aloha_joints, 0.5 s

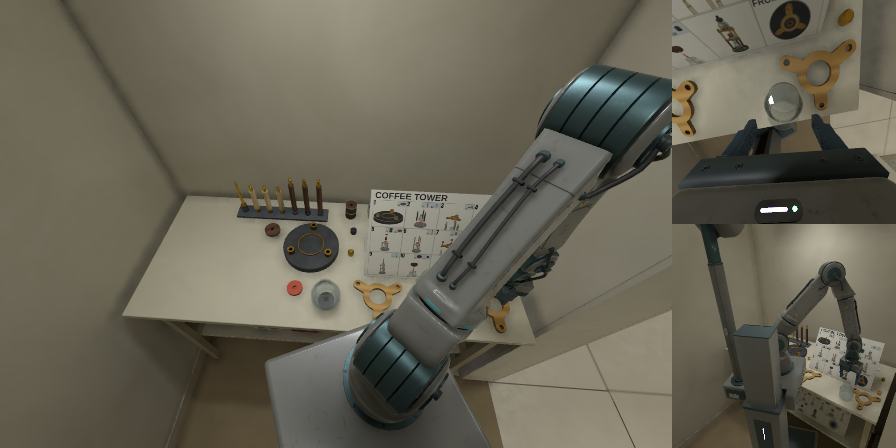R joints 66 36 -10 129 22 16 -65, 158 -366 141, 0 0 -100, -51 -86 0, 78. Torso joints 597. Base. Head -19 52. Camera -6 125 861, 58 -21 -79, -33 -94 0
[1.156, 0.633, -0.176, 2.256, 0.378, 0.283, -1.128, 0.71, 0.597, 0.000, 0.000, 0.000, -0.338, 0.903]

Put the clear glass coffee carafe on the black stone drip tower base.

[1.198, 0.710, -0.123, 2.248, 0.396, 0.202, -1.147, 0.71, 0.597, 0.000, 0.000, 0.000, -0.338, 0.903]
